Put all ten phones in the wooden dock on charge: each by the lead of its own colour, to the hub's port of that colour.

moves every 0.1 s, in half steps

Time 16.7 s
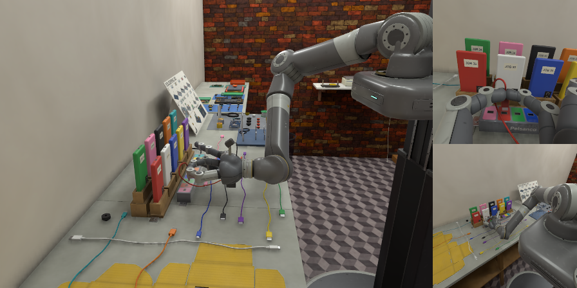C520 R473608494401503513513496599000t500491658i530625657m500510661r470625657e562538554

R489504500
hold
hold
hold
R500504500
R500508500503502501500
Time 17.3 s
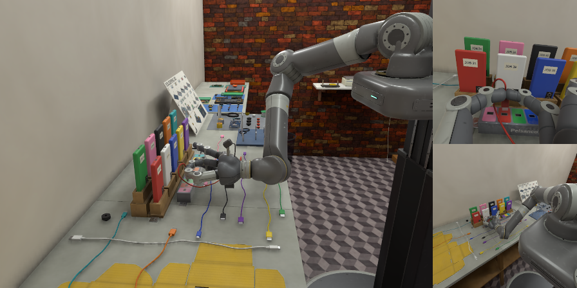C520 R472608494401503513513495599000t500491658i530625657m500510661r470625657e561538553

R500510500503502503500
R499510498504500505500
R499512498e495512489
R500510500502502504500e490506487
R498510501e487502484
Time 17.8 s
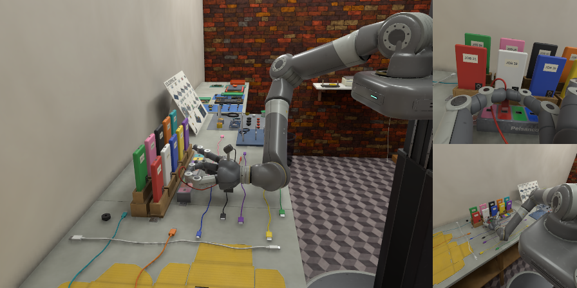C520 R472611494401499514514493599000t500491658i530625657m500510661r470625657e560542551

R496510500e487500486
R496508500e492500491
R500508500e496502495
R503508501
R506506504
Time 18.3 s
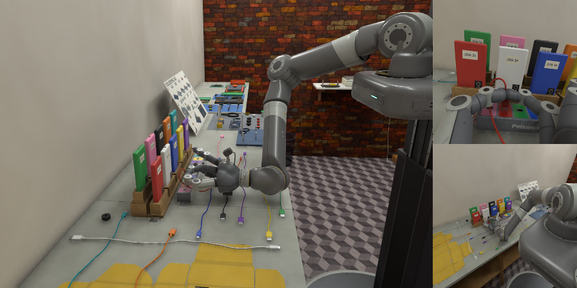C520 R471613494401499514514493599000t500491658i530625657m500510661r470625657e558542549

R507508506
R507510506i500503497r500503497e493496494
R503512503
R501516502
R503516503
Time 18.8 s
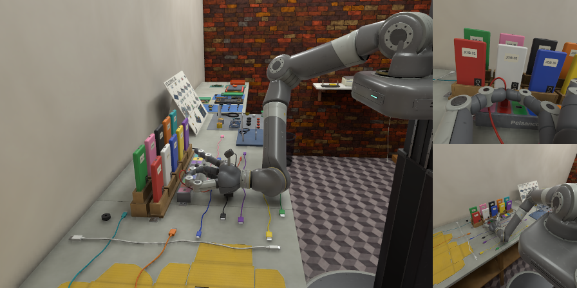C520 R472615494401498514514493599000t500490659i530626656m500510661r470626656e558542548

R503516503e492500491
R503520501
R502524499
R498502501500500500500
R501502502501500497500
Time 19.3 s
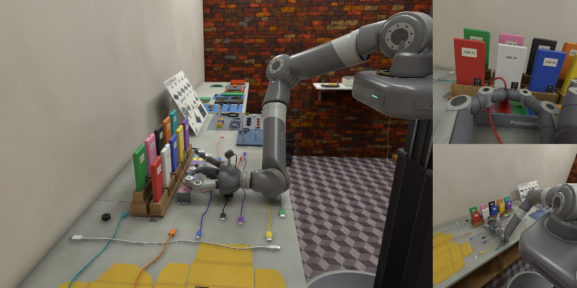C520 R472615494401498514514493599000t500490659i530626656m500510661r470626656e556541547

R500502500
hold
hold
hold
R503502501t500497499i500499500m500500499r500499500
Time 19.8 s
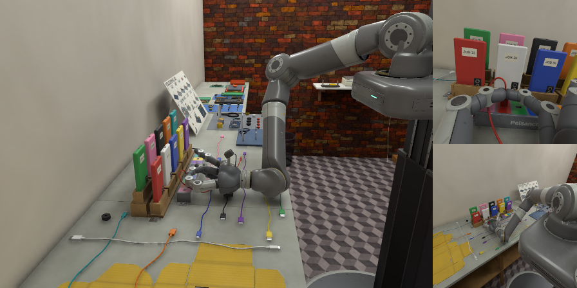C520 R472615494401498514514493599000t500490659i530626656m500510661r470626656e556541547

Rt500489500m500508499
R503502501t500487500i500500499m500509499
Rt500488500i500504496r500504496
R500498500t500496499i500505496m500502500r500505496
Rt500501499
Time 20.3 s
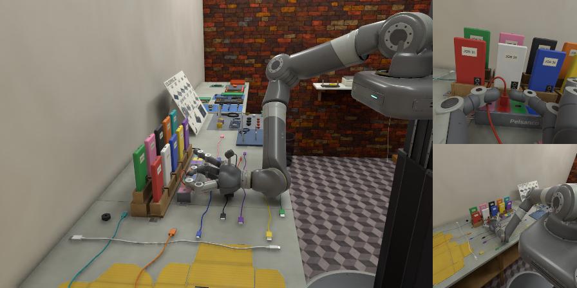C520 R472615494401498514514492599016t500478658i530623659m500518660r470623659e557541547

hold
R500498500t500502500i500501499r500501499
R502498499
R508496499
R516494497499500498500
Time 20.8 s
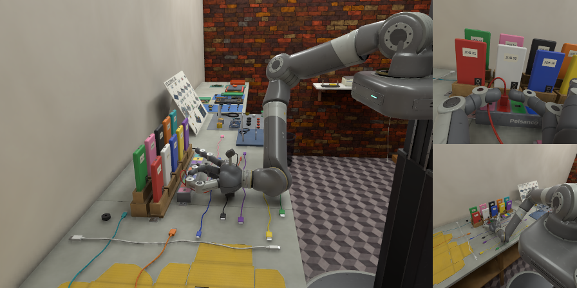C520 R474614494401499514514492599013t500481658i530625657m500517660r470625657e557541548

R532490497
R545486498501498497500
R550484509501490491500
R550484520502480484500
R542486536505472476500e502382534
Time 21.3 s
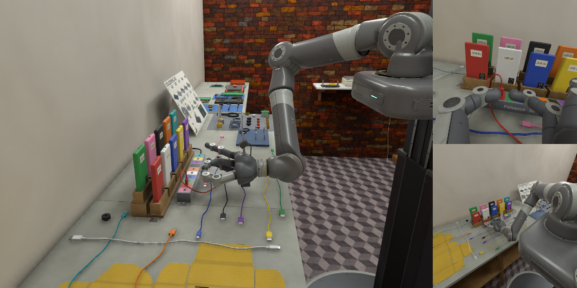C520 R486611496400508504503490599013t500481658i530625657m500517660r470625657e560531555

R533492547507468471500e508362534
R529498553510464467500e520354531
R528500555513460464500e525354518
R527500558515460463500e515354494
R529500562519460463500
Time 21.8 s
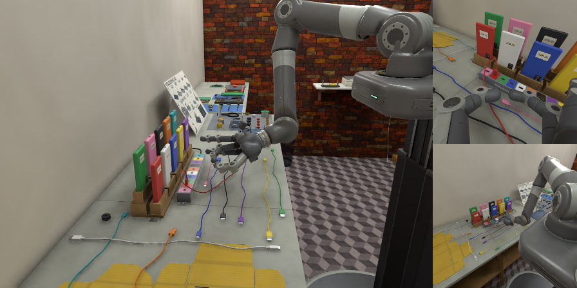C520 R494611511412539473465485592013t500481658i530625657m500517660r470625657e564494560

R530500563524458464500
R529500568527458462500
R528498571530460463500
R529500572532460464500e480426433
R531502576535460465500e474444429
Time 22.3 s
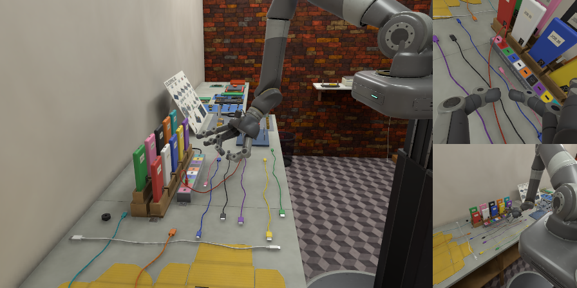C520 R504612529444573460428481567013t500481658i530625657m500517660r470625657e561467545

R531502576537462469500e469460428
R531502578539464470500
R532502580541464469500
R532504580541466469500
R530506581543468473500
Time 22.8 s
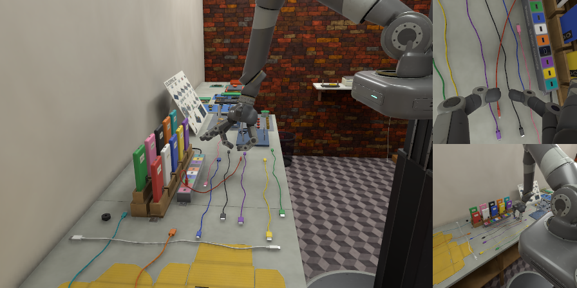C520 R515613551478595478407486533013t500481658i530625657m500517660r470625657e552460527

R531508576544470475500
R526512561537474480500
R517516545529480485500
R510518528518488490500
R503514512509496496500
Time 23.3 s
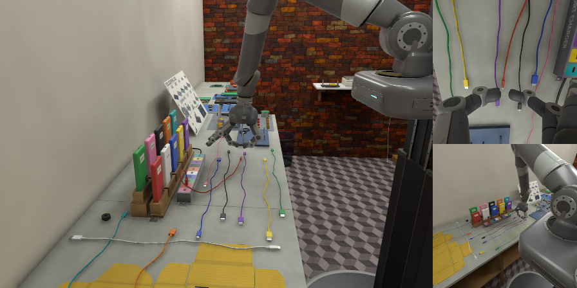C520 R521617564493600499401493513013t500481658i530625657m500517660r470625657e544464515

R502508504506498498500
hold
hold
hold
R503520501
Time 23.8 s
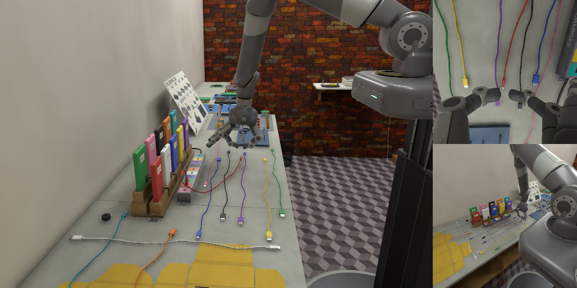C520 R521618564494600501401494512013t500481658i530625657m500517660r470625657e543465514

R505538502498500501500
R505542502499498503500e500526535
R503534503e502520530
R504526500e499516518
R504516498e498514512
